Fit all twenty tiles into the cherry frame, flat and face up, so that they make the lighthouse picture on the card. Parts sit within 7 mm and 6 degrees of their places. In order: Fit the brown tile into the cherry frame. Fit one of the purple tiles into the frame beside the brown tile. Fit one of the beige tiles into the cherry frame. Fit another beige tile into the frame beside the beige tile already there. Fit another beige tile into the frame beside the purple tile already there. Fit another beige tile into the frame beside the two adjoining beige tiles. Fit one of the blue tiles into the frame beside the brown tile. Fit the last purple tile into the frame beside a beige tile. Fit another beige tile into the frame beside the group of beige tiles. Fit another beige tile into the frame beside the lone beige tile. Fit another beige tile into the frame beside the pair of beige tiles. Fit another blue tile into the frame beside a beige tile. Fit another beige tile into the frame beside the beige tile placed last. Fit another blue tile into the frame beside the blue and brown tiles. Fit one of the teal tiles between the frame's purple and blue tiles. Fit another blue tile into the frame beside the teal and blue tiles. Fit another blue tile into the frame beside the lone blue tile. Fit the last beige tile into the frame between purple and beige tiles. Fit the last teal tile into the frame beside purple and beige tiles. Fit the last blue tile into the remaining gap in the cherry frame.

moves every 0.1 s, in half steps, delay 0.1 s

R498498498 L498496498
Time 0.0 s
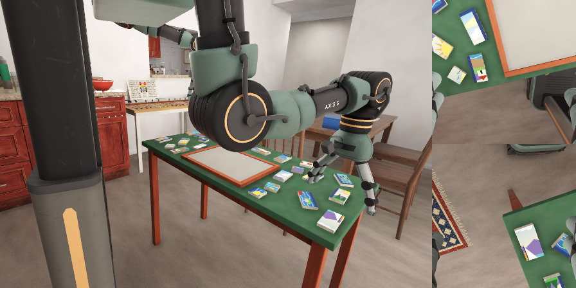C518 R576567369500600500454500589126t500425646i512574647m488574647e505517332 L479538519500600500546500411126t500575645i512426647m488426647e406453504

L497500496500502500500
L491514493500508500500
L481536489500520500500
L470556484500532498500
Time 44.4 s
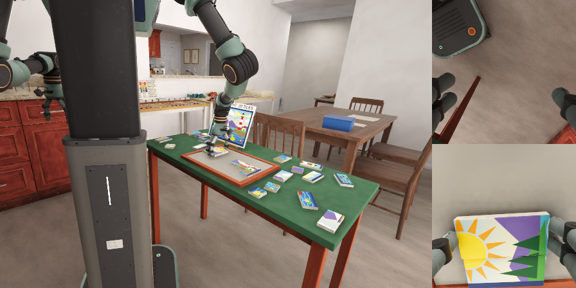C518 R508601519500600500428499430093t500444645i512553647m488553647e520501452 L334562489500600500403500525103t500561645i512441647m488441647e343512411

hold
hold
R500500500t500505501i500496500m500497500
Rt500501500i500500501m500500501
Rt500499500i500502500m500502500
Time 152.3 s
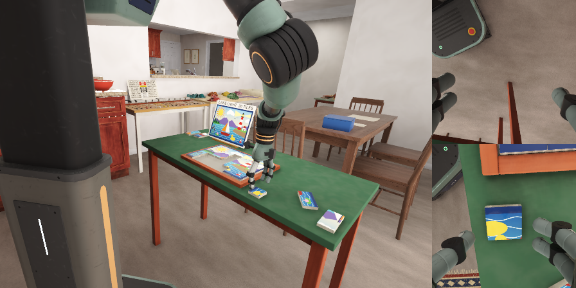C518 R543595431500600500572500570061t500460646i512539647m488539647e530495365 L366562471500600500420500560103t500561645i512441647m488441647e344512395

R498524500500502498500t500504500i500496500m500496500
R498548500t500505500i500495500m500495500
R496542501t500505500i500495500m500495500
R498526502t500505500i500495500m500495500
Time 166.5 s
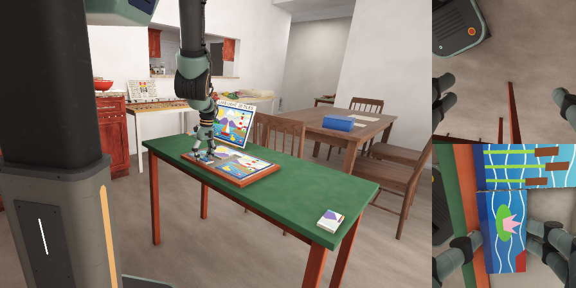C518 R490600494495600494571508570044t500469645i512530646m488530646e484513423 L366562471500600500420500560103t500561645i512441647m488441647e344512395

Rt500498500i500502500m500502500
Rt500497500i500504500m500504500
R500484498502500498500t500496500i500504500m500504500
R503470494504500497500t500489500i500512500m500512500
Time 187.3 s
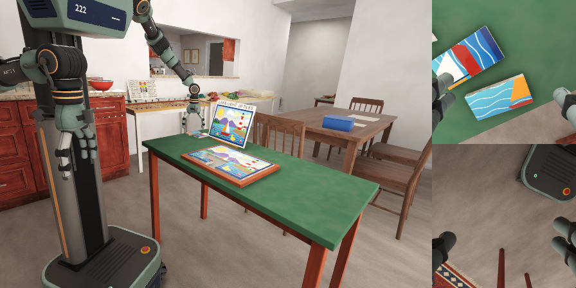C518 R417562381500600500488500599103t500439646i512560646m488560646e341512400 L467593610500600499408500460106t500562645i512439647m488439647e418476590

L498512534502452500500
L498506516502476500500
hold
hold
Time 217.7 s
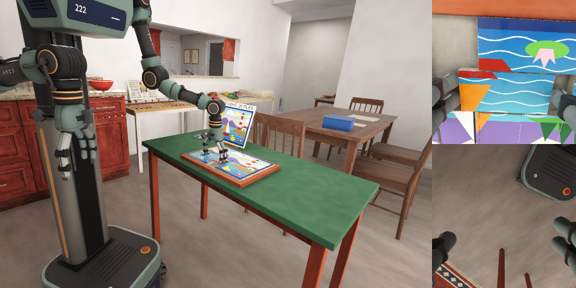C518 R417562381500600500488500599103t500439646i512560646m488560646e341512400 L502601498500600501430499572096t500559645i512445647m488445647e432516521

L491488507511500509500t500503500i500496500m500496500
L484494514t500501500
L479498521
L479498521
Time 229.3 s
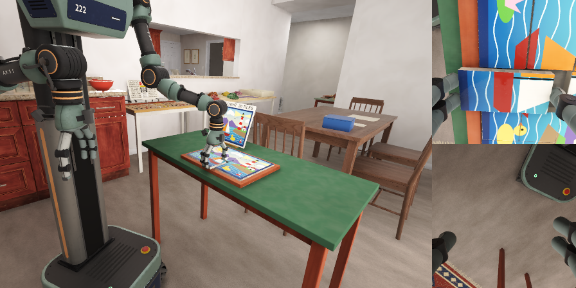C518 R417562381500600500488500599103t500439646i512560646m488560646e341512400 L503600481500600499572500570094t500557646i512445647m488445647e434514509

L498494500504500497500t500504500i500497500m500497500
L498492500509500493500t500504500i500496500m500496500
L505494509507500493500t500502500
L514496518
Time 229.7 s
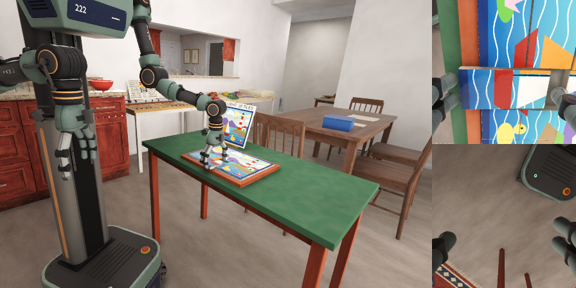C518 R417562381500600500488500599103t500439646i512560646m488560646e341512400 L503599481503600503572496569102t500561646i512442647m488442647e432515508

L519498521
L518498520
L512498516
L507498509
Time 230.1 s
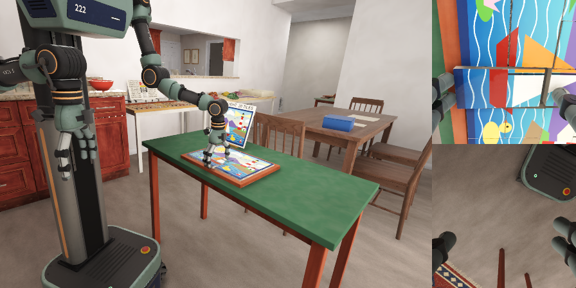C518 R417562381500600500488500599103t500439646i512560646m488560646e341512400 L507599485504600504572494569104t500561646i512440647m488440647e435514510

hold
L500496502
L498488502
L498480502500500502500
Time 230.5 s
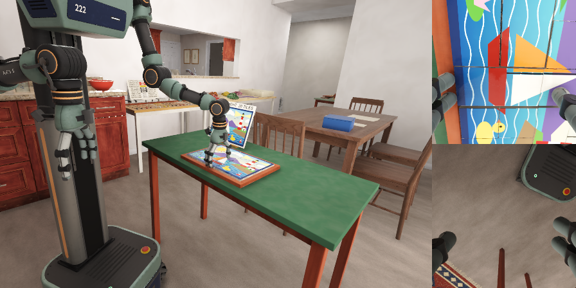C518 R417562381500600500488500599103t500439646i512560646m488560646e341512400 L508598485504600504572494569104t500561646i512440647m488440647e435514510

L496474499495500505500
L498472500493500507500
L498482500495500505500t500499500
hold
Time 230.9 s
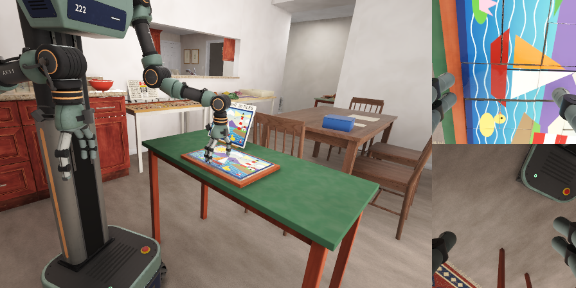C518 R417562381500600500488500599103t500439646i512560646m488560646e341512400 L508593485501600501572499569104t500561646i512440647m488440647e435514512

hold
hold
L489482509500496500500t500505500i500496500m500496500
L478464517498492500500t500513500i500487500m500487500
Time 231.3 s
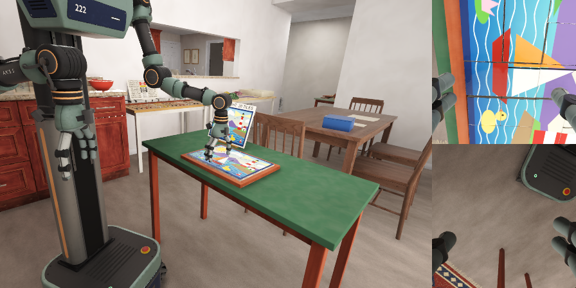C518 R417562381500600500488500599103t500439646i512560646m488560646e341512400 L507593485500600500572500570103t500560646i512440647m488440647e436514512

L464438530498488500500t500510501i500488500m500488500
L452416542500486500500t500507501i500491500m500491500
L448408546500486500500t500504500
L448406546500488500500t500503499
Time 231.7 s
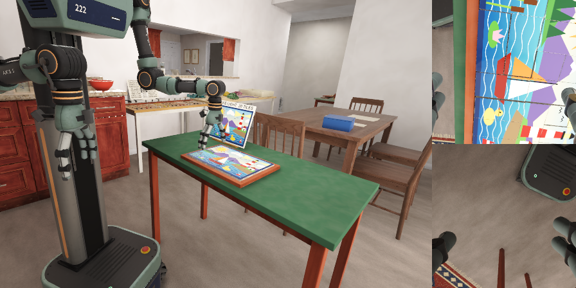C518 R417562381500600500488500599103t500439646i512560646m488560646e341512400 L498575494501600500564500577126t500573646i512426647m488426647e423517522

L448406544502490502500
L450412542502494502500
L462432531
L475456521
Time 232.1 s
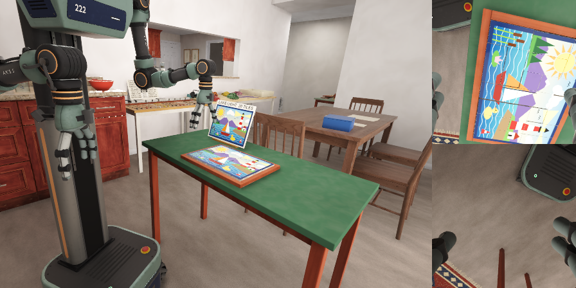C518 R417562381500600500488500599103t500439646i512560646m488560646e341512400 L488558502501600500560499580126t500575645i512426647m488426647e417517534

L487480510
hold
hold
hold
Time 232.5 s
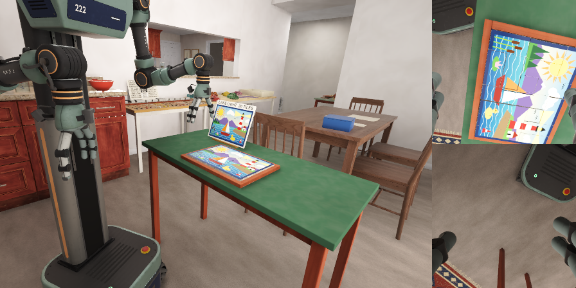C518 R417562381500600500488500599103t500439646i512560646m488560646e341512400 L487555503500600500560500580126t500575645i512426647m488426647e417516536

hold
hold
hold
hold
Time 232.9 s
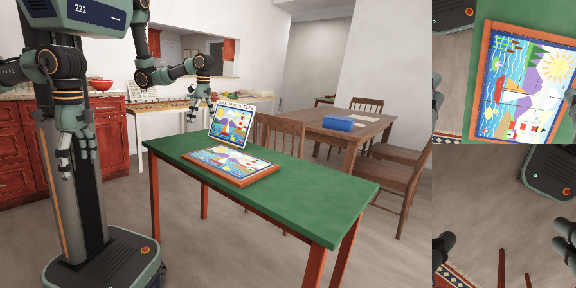C518 R417562381500600500488500599103t500439646i512560646m488560646e341512400 L487555503500600500560500580126t500575645i512426647m488426647e417516536

hold
hold
hold
hold
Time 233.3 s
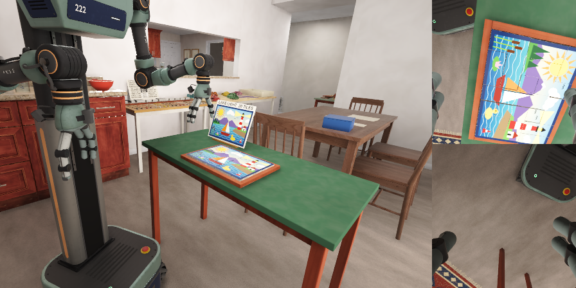C518 R417562381500600500488500599103t500439646i512560646m488560646e341512400 L487555503500600500560500580126t500575645i512426647m488426647e417516536

done
